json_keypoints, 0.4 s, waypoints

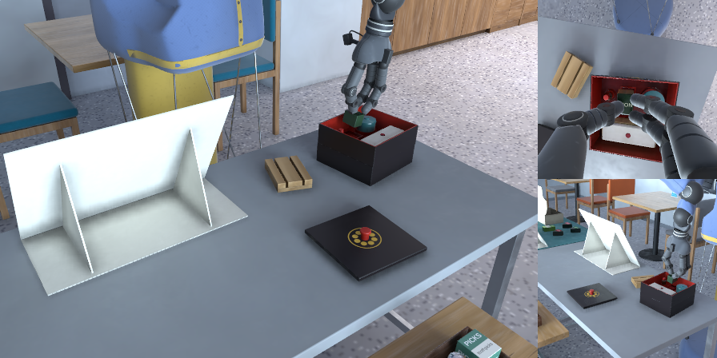R 664 1 145, -11 -13 -99, 1 99 -13, 8, tips 0 -17 176, 15 14 177, -15 14 177. Camera 1361 -988 653, -61 60 -52, 70 71 0
{"arm": {"points": [677.2, 16.2, 263.5, 664.3, -13.0, 146.9, 664.5, 15.0, 143.3], "thumb": [0.0, -16.9, 175.5], "index": [15.2, 14.0, 177.2], "middle": [-15.2, 13.7, 177.4]}}

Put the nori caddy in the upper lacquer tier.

{"arm": {"points": [679.0, 19.9, 239.7, 664.4, -8.0, 123.4, 664.5, 11.8, 120.4], "thumb": [0.0, -10.7, 173.2], "index": [15.2, 9.4, 175.4], "middle": [-15.2, 8.3, 175.2]}}
